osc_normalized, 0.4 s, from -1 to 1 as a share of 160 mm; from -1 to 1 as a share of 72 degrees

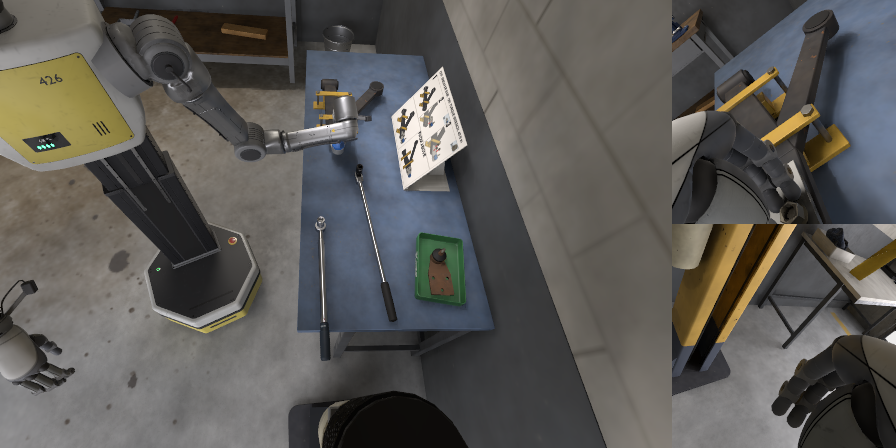R 486 -226 193, 0 0 -100, 99 17 0, 43, tips 14 21 134, 25 81 135, 7 80 136, -11 81 131. L 8 767 95, 1 0 -100, 92 -40 1, 24, tips 15 -31 135, 26 -71 135, 7 -70 135, -11 -43 71. Base. Camera 826 249 1025, -42 28 -87, 45 89 7

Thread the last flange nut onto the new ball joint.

[0.000, 0.007, 0.002, 0.000, 0.000, 0.000, 0.17, 0.000, 0.000, 0.000, 0.000, 0.000, 0.000, 0.000, 0.000, 0.000, 0.000, 0.000, 0.000, 0.009, 0.005, -0.005, -0.005, -0.003, 0.424, 0.53, 0.000, 0.000, 0.000, 0.000, 0.000, 0.000, 0.000, 0.000, 0.000, 0.000, 0.000, 0.000, 0.000, 0.000, 0.000]
